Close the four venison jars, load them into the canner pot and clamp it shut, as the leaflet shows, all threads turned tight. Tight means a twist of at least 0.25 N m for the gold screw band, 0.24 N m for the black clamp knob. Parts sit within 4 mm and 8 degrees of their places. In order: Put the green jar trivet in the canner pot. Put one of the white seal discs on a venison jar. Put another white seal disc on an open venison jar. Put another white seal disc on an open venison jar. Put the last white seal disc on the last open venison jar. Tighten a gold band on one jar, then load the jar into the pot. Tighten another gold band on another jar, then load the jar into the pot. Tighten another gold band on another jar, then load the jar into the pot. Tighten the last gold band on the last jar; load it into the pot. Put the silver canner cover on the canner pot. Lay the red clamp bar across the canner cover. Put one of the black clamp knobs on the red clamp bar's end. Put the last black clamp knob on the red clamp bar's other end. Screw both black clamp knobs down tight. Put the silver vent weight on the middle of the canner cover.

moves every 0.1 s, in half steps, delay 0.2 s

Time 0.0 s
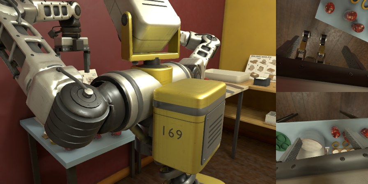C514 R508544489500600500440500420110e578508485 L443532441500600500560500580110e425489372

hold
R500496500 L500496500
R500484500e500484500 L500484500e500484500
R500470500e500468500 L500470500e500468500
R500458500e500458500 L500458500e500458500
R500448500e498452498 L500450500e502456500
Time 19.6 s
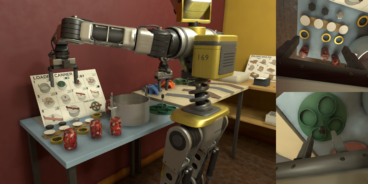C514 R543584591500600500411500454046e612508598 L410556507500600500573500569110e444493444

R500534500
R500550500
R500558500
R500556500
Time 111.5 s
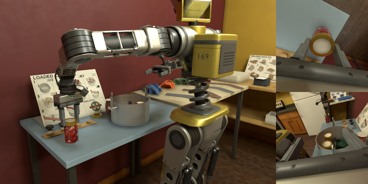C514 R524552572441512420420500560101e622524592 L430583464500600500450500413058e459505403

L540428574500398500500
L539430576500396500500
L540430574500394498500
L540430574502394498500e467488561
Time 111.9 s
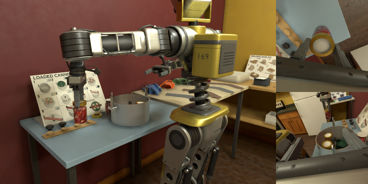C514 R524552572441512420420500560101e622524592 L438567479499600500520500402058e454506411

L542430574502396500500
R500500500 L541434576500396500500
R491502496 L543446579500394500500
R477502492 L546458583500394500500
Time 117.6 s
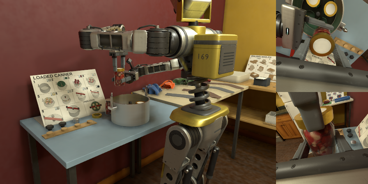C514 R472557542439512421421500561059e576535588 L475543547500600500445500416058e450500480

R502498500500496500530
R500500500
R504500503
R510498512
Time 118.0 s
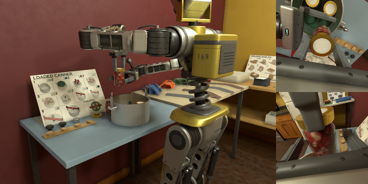C514 R472557541441512420420500560100e575535587 L475543547500600500444500417058e450500480

R523494532 L502500500
R541492556 L502504500500496500500
R556490575 L500516500500488500500
R562488586 L500534500500478500500
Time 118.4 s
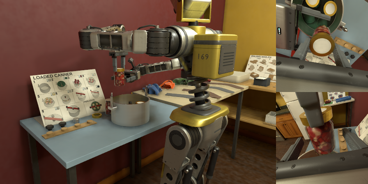C514 R477556548441512420420500560100e580534590 L475544547500600500445500417058e450500480

R562488586e547478519 L500556498500468500500
R559490582e540478515 L500576498500456500500
R546490563 L500586498500450500500
R528494537 L500590500500446500500
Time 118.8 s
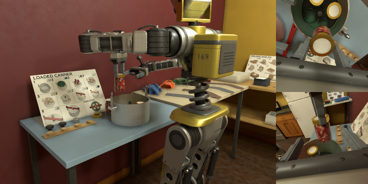C514 R491553567441512420420500560100e591530594 L475556547500600500467500406058e450506479

R513496519 L500590500498446500500
L500590498498448500500
L500580498500454500500
L502562498500462500500
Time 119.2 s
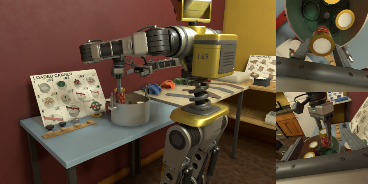C514 R495552573441512420420500560100e594529594 L475580546500600500511500401058e451517479

L502540498500474500500e506516503
L500520500500486500500e502502502
L500506500e502502502
L500500500e500500500
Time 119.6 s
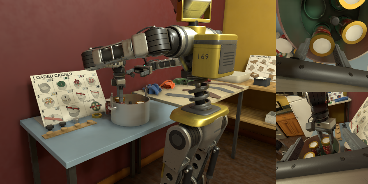C514 R495552573441512420420500559100e594529594 L475588546500600500528500404058e453522479

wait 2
R502500500
L500498500
L500502500
L502510500
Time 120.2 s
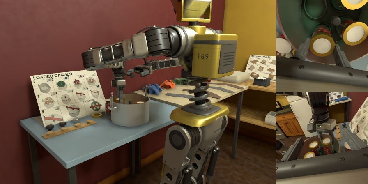C514 R495552573441512420420500559100e594529594 L475588546500600500528500404058e453522479

L502516500
L500516500
L500514500
L500510500
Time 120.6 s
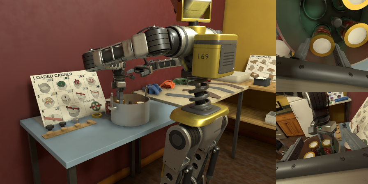C514 R495552573441512420420500559100e594529594 L475591546500600500528500404058e453524479

L500504500
L500500500
hold
hold
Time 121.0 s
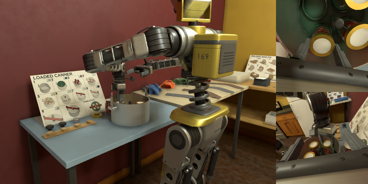C514 R495552573441512420420500559100e594529594 L475593546500600500528500404058e454525479

L500500500500498500516
hold
hold
hold
hold
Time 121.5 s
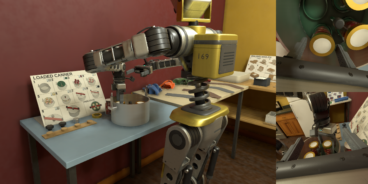C514 R495552573441512420420500559100e594529594 L475593546500600500529500404074e454525479

L500498498
L500492498
L500478500
L500464500
L500450500
L500442500
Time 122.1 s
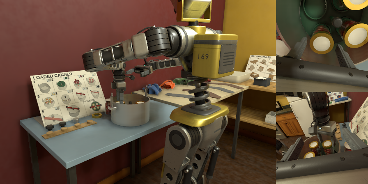C514 R495552573441512420420500559100e594529594 L475589546500600500529500404074e453523479

L500448500
L500458502
L500474500
L500488500
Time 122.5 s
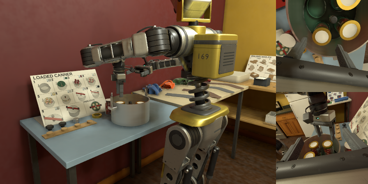C514 R495552573441512420420500559100e594529594 L475577546500600500529500404074e452518478

hold
hold
L500500500 B501500500
B510500500
B524500500
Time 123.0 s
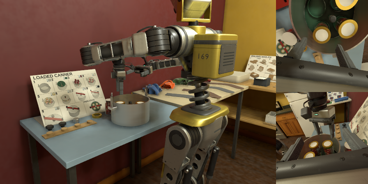C514 R495552573441512420420500559100e594529594 L475576547500600500529500404074e451517478

L497502504500500500500 B535500500
B536500500
B525500500
hold
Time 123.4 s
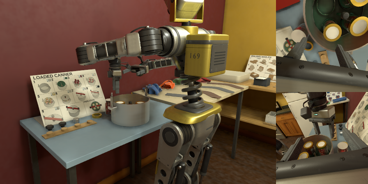C514 R485553583441512420420500560100e585529604 L466576556500600500529500404074e442517488

hold
hold
hold
R498502502
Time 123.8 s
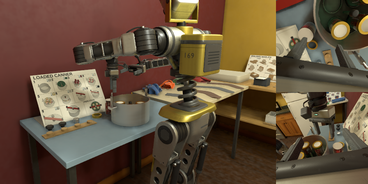C514 R484552584441512420420500559100e583529605 L465575557500600500529500404074e441517489

hold
hold
hold
R502500502 L496502501500496500500
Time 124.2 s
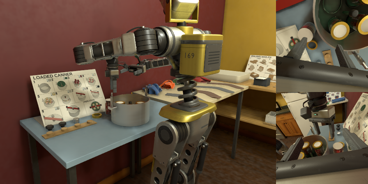C514 R484552584441512420420500559100e583529605 L465576557500600500529500404074e441517489

R507498505 L488502500500488500500
R522498516 L470506499500470500500
R536496527 L449512501500450500500
R550494539 L427518501500428500500
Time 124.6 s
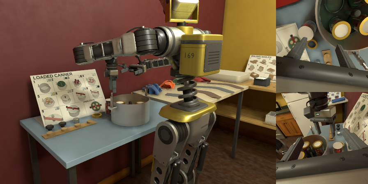C514 R486552585441512420420500560100e585529606 L462576557500600500540500408074e441518488

R558492549 L414524501500410500500
R564490552 L421536500500404500500
R562490550 L435552501500404500500e505518497
R553494542 L459572501500414502500
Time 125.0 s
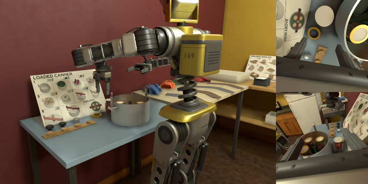C514 R501550597441512420420500560100e593527606 L443584558501600500591499458074e440521486

R539494531 L480584500500432502500
R523496520 L494582501502456500500
R510498510 L498566500502476500500
R504500503 L500542500
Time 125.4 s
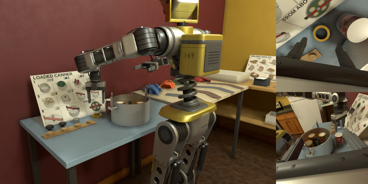C514 R508549603441512420420500560100e598525606 L438599558501600500600499500074e444528488

L500520500
L500506500500500502500
hold
L502500500500500500500
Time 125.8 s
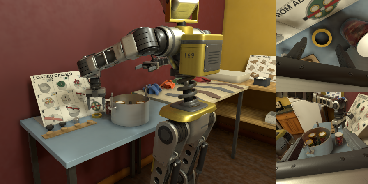C514 R508549603441512420420500559100e598525606 L438605558500600500600500505074e445531488

hold
L500502500
L500508500
L500518500
L500538500
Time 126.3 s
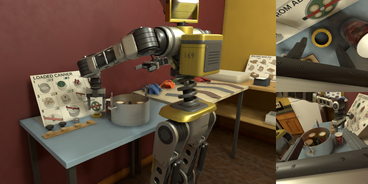C514 R508549603441512420420500559100e598525606 L439606558500600500600500505074e445532489

L500552502
L500544502
L500526500
hold
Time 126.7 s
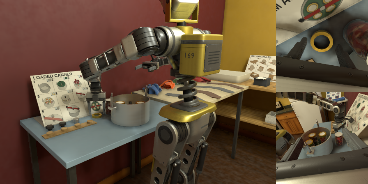C514 R508549603441512420420500559100e598525606 L439615558500600500600500505074e449536491

L500502500
L500500500500500500460
L500500500500500500460
L500500500500500500460
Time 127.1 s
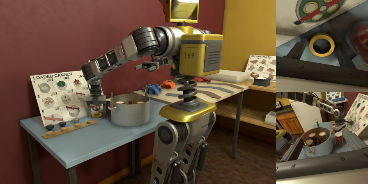C514 R508549603441512420420500559100e598525606 L438616558500600500600500505065e449536491

L500500500500500500490
L500500500500500500490
L502500500500500500490
hold
L500500500
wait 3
L500496500
L500488500
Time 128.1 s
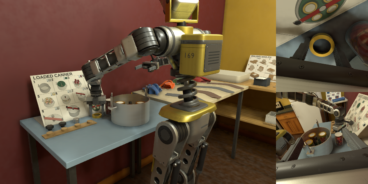C514 R508549603441512420420500559100e598525606 L439616558500600500600500505058e449536491

L500468500500496500500
L498448500500486500500e480474488
L498432500500468500500e476466486
L500424500500450498500
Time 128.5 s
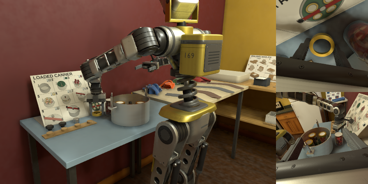C514 R508549603441512420420500559100e598525606 L438610558500600500600500510058e447533489

L500422500500430498500
L502426500500416500500
L509436506498408500500
L516448513498406498500
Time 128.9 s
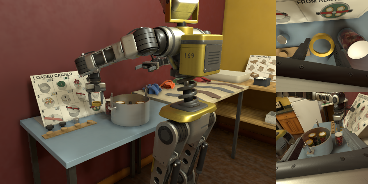C514 R508549603441512420420500559100e598525606 L439593558500600501582500557058e443527486

L531468522500406500500e507494519
L544486528500406500500e512498526
L553498534500408500500
L554504538500412500500
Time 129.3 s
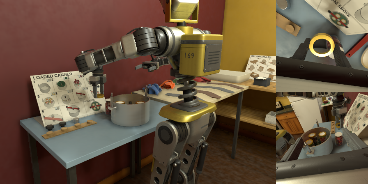C514 R508549603441512420420500559100e598525606 L446585563500600500516500599058e444526490

L547506533500426500500
L537504523500444500500
L522502514502466500500
L511502508502484500500
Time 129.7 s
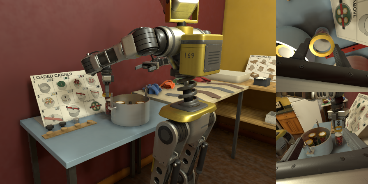C514 R508549603441512420420500559100e598525606 L455586569500600500469500595058e449529497

L506500503500494498500
hold
hold
L498506500
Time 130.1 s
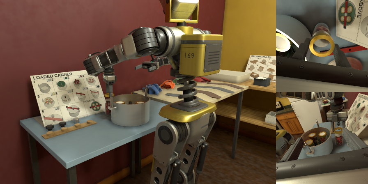C514 R508549603441512420420500559100e598525606 L457586570501600500462500592058e450530498

L498512500
L500522498
L500528498
L500526498
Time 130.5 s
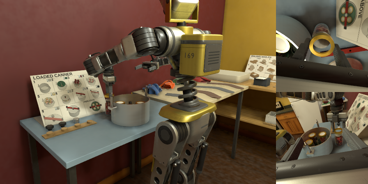C514 R508549603441512420420500559100e598525606 L457589570501600500462500593058e450531498

L500518500
hold
L500502500
hold
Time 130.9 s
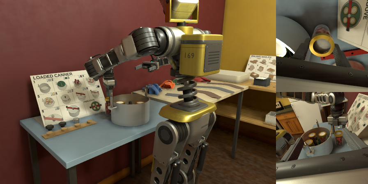C514 R508549603441512420420500559100e598525606 L457593570501600500462500593058e451533498

hold
L500504500
L500508500
L500508500
L500508500500508502500
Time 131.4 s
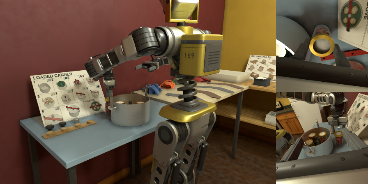C514 R508549603441512420420500559100e598525606 L457594570501600500462500593058e451533498

L500506502500548502500e497490504
L500506502500590500500
L500506500500610500500
L500506500500616500500
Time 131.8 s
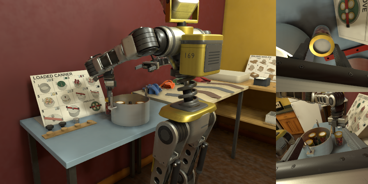C514 R508549603441512420420500559100e598525606 L457594570500600500496500600058e451532499

L500506500500616500500e496486501
L500506498500614500500
L500506498500614500500
L500506498500616500500
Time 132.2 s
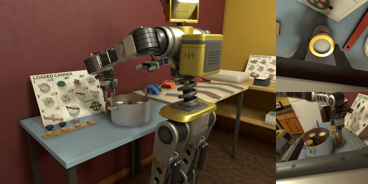C514 R508549603441512420420500560100e598525606 L457594570500600500574500567058e450529499

L498506498500616500500
L498506498500614500500e495486503
L498506498500614500500
L498506500500616500500
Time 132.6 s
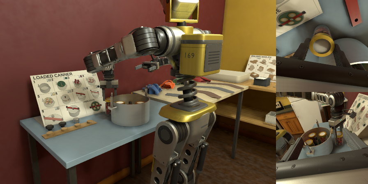C514 R508549603441512420420500559100e598525606 L457594570500600500597500476058e449527499

L498506500500616500500
L496506499500614500500
L496506499500614500500e498492502
L498506500500616500500
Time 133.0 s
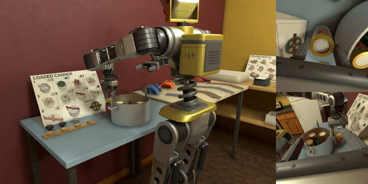C514 R508549603441512420420500559100e598525606 L457595570500600500553500415058e449525500

L500506498500616500500
L500506498500616500500e498492502
L498506498500616500500
L498506500500614500500
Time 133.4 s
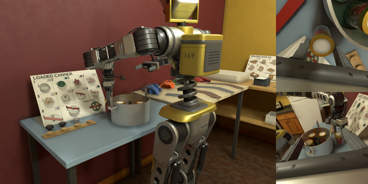C514 R508549603441512420420500559100e598525606 L457595570500600500469500405058e449523500

L500506500500614500500
L500506500500608500500e500492502
L500506500500568500500
hold
